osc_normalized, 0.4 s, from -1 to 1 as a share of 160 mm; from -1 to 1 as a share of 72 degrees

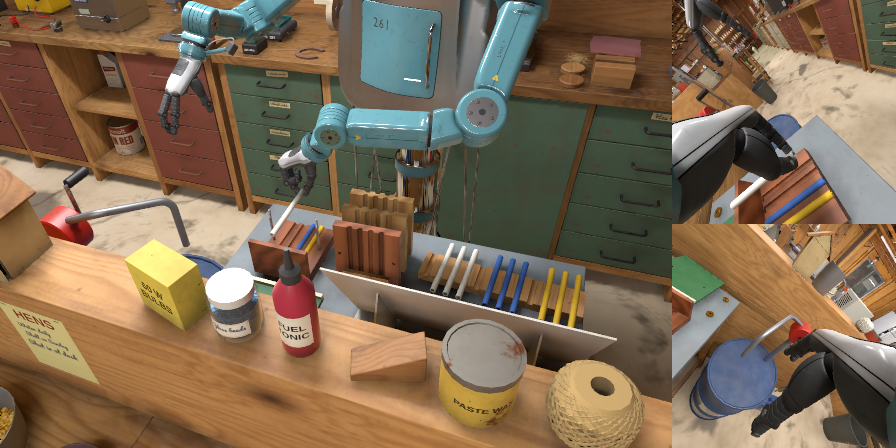R 441 -367 259, 0 0 -100, 100 0 0, 96, tips 15 -12 123, 21 106 124, 4 106 125. L 397 -85 130, -4 -1 -100, -25 97 0, 0, tips 15 -36 124, 16 -57 126, 7 -45 63. Base. Camera 1099 591 835, -59 -49 -64, -59 80 -6

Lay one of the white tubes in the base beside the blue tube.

[0.000, 0.000, 0.000, 0.000, 0.000, 0.000, -1.00, 0.000, 0.000, 0.000, 0.000, 0.000, 0.000, 0.000, 0.000, 0.000, -0.003, -0.007, -0.291, 0.000, 0.000, 0.000, 0.99, 0.000, 0.000, 0.000, 0.000, 0.000, 0.000, 0.000, 0.000, 0.000, 0.000, 0.000, 0.000]
